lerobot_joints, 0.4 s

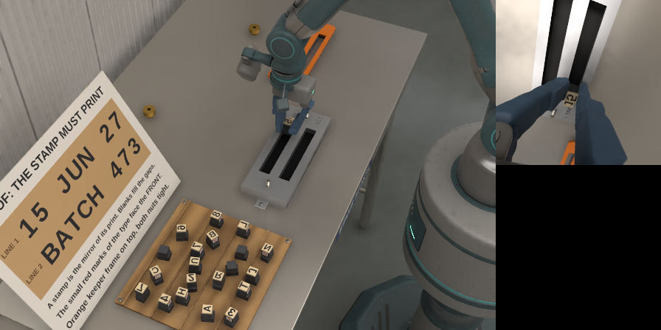R joints 18 28 120 -1 31 92, 467 -144 51, 1 -1 -100, 94 -33 1, 17. Torso joints 180. Base. Camera 446 913 1129, 6 -65 -76, -100 -10 0
{"j1.pos": 18.1, "j2.pos": 27.6, "j3.pos": 120.4, "j4.pos": -0.5, "j5.pos": 31.4, "j6.pos": 91.7, "grip.pos": 19, "t1.pos": 180.2, "forward.pos": 0.0, "left.pos": 0.0, "turn_left.pos": 0.0}

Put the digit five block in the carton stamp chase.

{"j1.pos": 18.3, "j2.pos": 29.1, "j3.pos": 120.5, "j4.pos": -0.5, "j5.pos": 29.7, "j6.pos": 91.5, "grip.pos": 14, "t1.pos": 180.2, "forward.pos": 0.2, "left.pos": 0.1, "turn_left.pos": 0.0}
